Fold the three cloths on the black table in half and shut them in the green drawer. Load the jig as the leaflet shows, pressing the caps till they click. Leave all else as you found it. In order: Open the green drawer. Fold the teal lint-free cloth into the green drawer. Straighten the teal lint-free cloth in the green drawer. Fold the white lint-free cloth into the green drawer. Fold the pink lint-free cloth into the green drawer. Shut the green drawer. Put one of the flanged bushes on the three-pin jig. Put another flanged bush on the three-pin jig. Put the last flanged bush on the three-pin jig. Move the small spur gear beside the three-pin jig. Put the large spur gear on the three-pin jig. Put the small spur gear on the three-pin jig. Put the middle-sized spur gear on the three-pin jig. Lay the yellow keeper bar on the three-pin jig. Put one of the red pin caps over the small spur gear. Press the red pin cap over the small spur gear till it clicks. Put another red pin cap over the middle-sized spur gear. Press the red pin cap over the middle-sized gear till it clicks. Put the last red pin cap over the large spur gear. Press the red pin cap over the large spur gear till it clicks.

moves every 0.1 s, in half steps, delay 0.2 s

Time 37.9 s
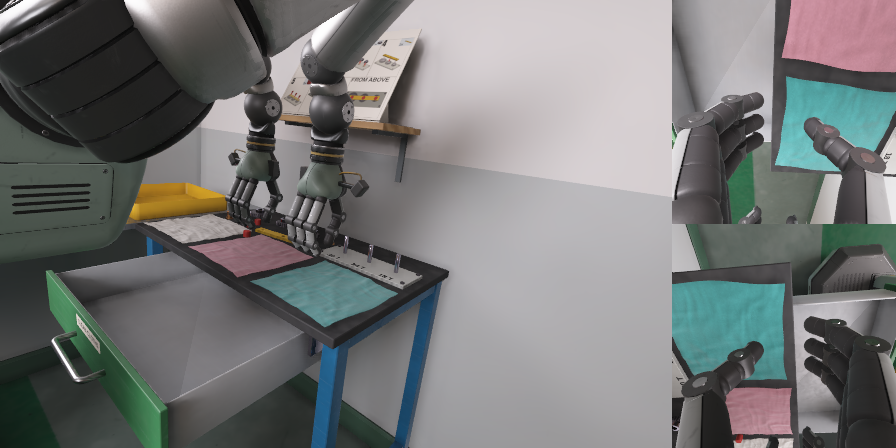C515 R499549404500600500436500423040t500470645i523528647m500528647r477528647e526440343 L463549435500600501564500577040t500529645i523472647m500472647r477472647e400446459

hold
hold
hold
hold
hold
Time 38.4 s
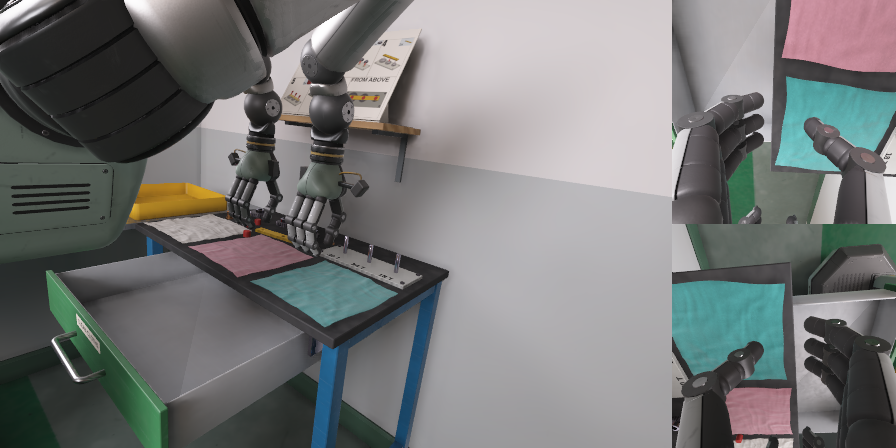C515 R499549404500600500436500423040t500470645i523528647m500528647r477528647e526440343 L463549435500600501564500577040t500529645i523472647m500472647r477472647e400446459

R508502507t500498500i500503500m500503500r500503500 L510500507t500503500i500498500m500497500r500498500
R520504517t500495500i500505500m500505500r500505500 L523504518t500505500i500495500m500495500r500495500
R536508531498502501500 L539508529498502501500t500505500
R545514541e515536526 L552512536
R549522546500502500500e516542531 L559520543500502500500
